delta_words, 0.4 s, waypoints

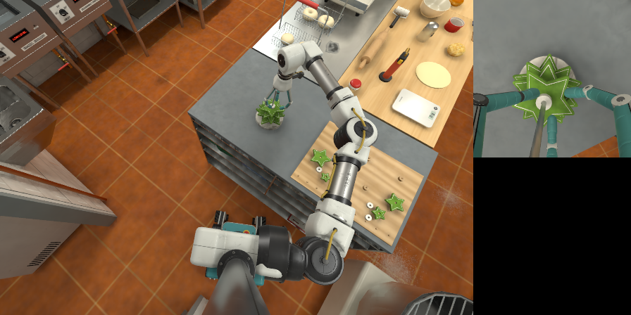R 190 881 615, 0 100 1, -16 1 -99, 43, tips 0 -28 199, 24 14 200, -24 14 199. Base. Camera 1023, 0 93 36, 100 0 0

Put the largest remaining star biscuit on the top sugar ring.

R right 80 down 5 near 76 ccw 2 open 34t500481500i516509500m484509500
